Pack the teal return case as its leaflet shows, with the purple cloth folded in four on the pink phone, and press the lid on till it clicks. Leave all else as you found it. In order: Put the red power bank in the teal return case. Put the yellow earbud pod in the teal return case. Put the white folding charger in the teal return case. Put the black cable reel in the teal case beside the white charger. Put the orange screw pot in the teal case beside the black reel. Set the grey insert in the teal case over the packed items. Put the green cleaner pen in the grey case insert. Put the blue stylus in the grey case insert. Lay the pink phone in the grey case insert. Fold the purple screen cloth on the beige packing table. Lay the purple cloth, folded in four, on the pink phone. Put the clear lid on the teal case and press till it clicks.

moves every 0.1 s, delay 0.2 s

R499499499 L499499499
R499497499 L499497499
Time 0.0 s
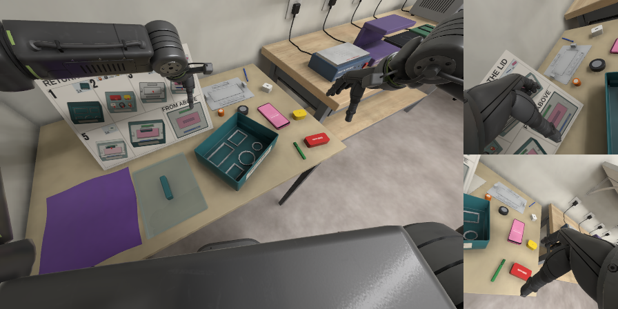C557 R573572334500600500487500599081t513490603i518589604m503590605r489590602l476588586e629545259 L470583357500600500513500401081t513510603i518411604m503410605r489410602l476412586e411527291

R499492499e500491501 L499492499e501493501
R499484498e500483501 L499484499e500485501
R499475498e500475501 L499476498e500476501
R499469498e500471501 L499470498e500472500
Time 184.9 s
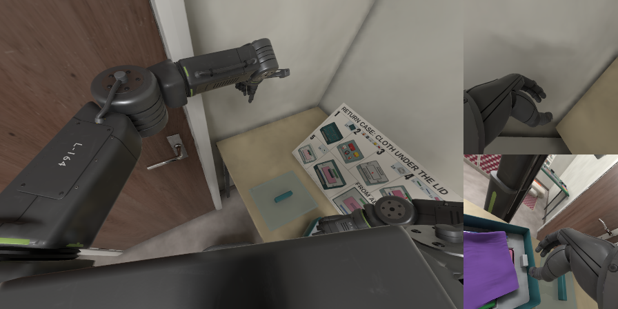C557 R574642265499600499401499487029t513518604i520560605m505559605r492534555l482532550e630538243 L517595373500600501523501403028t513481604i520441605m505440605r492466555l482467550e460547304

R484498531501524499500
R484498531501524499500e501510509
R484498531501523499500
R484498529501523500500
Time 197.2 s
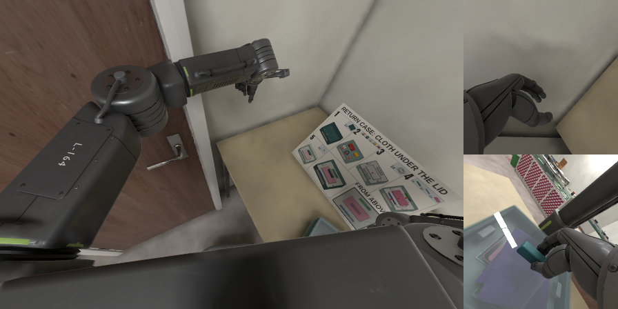C557 R589650245498600500435499424012t514527604i520551605m507551604r491536547l482535543e630544239 L517595373500600501523501403028t513481604i520441605m505440605r492466555l482467550e460547304

Rt503531485i498486494m498486493
Rt501511496i499495498m499495498
Rt500499500i500501500m499500500
Rt500499500m500501500
Rt500499500i500502500m500502500
Rt500499499i500503500m500502500
Rt500494499i500506500m500506500r500499501l500500501
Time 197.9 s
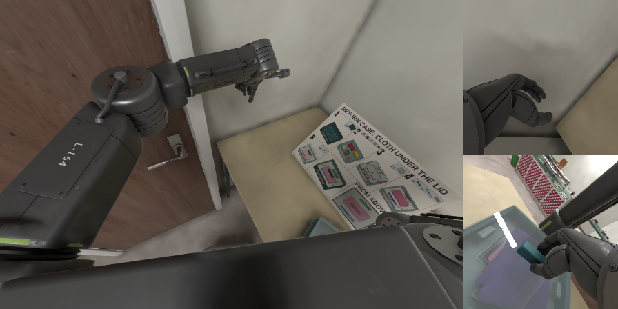C557 R589650245498600500435499424016t514524604i520553605m507553604r491536547l482535543e630544239 L517595373500600501523501403028t513481604i520441605m505440605r492466555l482467550e460547304

R499500499t499491500i500509500m500510501r500499504l501498502
Rt499493501i500506501m499508501r500499503l500499503
Rm499504501r500499506
R499498499i500501500l500500505
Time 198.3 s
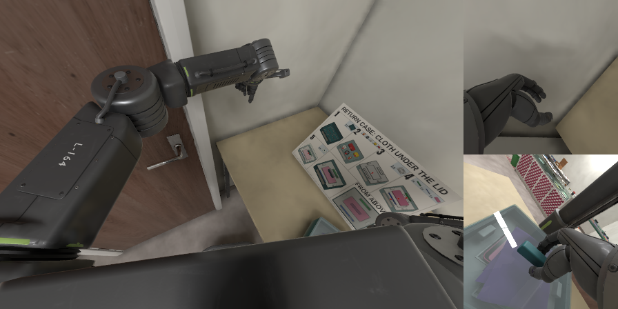C557 R589651245498600501435499424031t513518604i520561605m507561605r491535550l482533544e630544239 L517595373500600501523501403028t513481604i520441605m505440605r492466555l482467550e460547304

R499490499
R499479499t500501500r500500502e497490482
R499466499
R499456498
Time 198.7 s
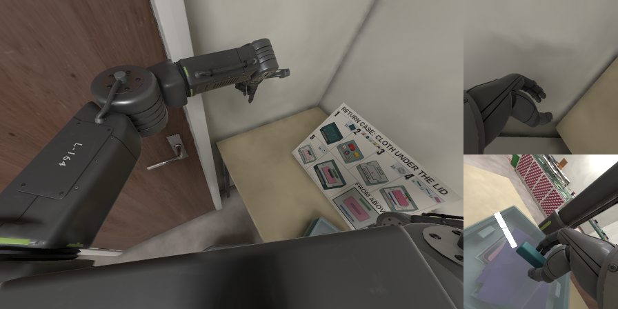C557 R589649245498600501435499424035t513515605i520562605m506563605r491534555l482533549e630543238 L517595373500600501523501403028t513481604i520441605m505440605r492466555l482467550e460547304

R499449498
R499450498
R499465499
R499483499
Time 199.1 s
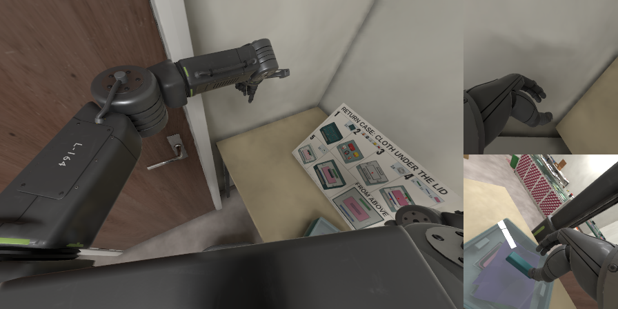C557 R589633245499600501435500424034t513516605i520562605m506563605r491534556l482533550e628534227 L517595373500600501523501403028t513481604i520441605m505440605r492466555l482467550e460547304

hold
hold
hold
hold
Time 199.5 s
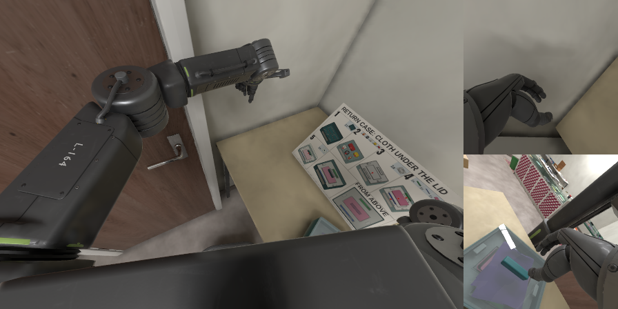C557 R589627245499600501435500424034t513516605i520562605m506563605r491534556l482533550e625529221 L517595373500600501523501403028t513481604i520441605m505440605r492466555l482467550e460548304

hold
hold
hold
hold
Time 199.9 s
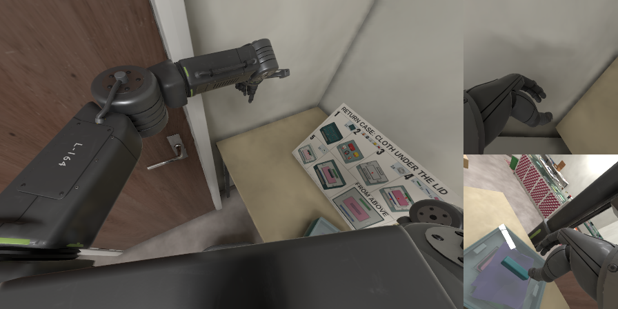C557 R589627245499600501435499424034t513516605i520562605m506563605r491534556l482533550e625529221 L517595373500600501523501403028t513481604i520441605m505440605r492466555l482467550e460547304

hold
hold
hold
hold
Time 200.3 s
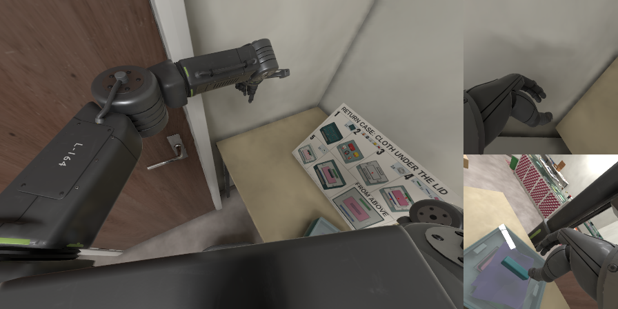C557 R589627245499600501435499424034t513516605i520562605m506563605r491534556l482533550e625529221 L517595373500600501523501403028t513481604i520441605m505440605r492466555l482467550e460547304

hold
hold
hold
hold
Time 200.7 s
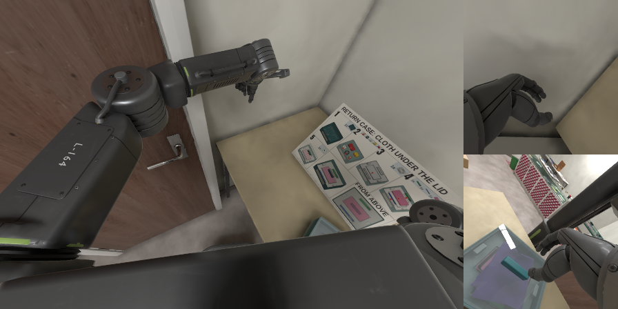C557 R589627245499600501435499424034t513516605i520562605m506563605r491534556l482533550e625529221 L517595373500600501523501403028t513481604i520441605m505440605r492466555l482467550e460547304

done
